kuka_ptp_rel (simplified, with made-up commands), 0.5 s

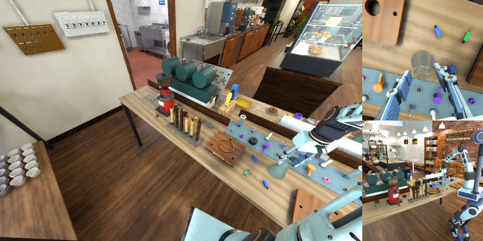R joints 35 26 16 106 -9 49 -28, 465 -178 122, 0 0 -100, -23 97 0, 56. Torso joints 322. Base. Head 25 44. Camera -5 170 662, 65 30 -69, 42 -91 0

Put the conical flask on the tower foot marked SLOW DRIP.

PTP_REL {A1 -0.23, A2 0.87, A3 -0.23, A4 0.28, A5 -0.30, A6 -1.09, A7 0.25}
